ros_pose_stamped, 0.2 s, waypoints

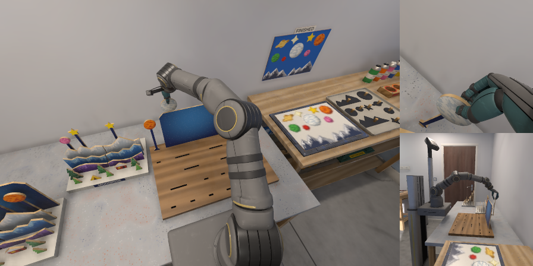R 670 73 241, 0 0 -100, 100 -5 0, 2, tips 13 33 104, 18 46 105, 3 47 105. Base. Head -18 49. Camera 14 135 760, 62 -20 -75, -31 -95 0
pose: {position: {x: 0.6700, y: 0.0733, z: 0.2410}, orientation: {x: 0.724, y: 0.690, z: 0.003, w: 0.000}}
gripper: {position: 0.0015}
thumb: {thumb_x: 0.0128, thumb_y: 0.0327, thumb_z: 0.1039}
index: {index_x: 0.0184, index_y: 0.0465, index_z: 0.1051}
middle: {middle_x: 0.0029, middle_y: 0.0472, middle_z: 0.1047}
base: {forward: 0.0000, left: 0.0000, turn_left: 0.000}
head: {pan: -0.314, tilt: 0.855}

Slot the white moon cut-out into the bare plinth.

pose: {position: {x: 0.6770, y: 0.1531, z: 0.2390}, orientation: {x: 0.723, y: 0.691, z: 0.001, w: 0.002}}
gripper: {position: 0.0001}
thumb: {thumb_x: 0.0139, thumb_y: 0.0429, thumb_z: 0.1002}
index: {index_x: 0.0175, index_y: 0.0389, index_z: 0.1022}
middle: {middle_x: 0.0032, middle_y: 0.0433, middle_z: 0.1030}
base: {forward: 0.0000, left: -0.0001, turn_left: 0.000}
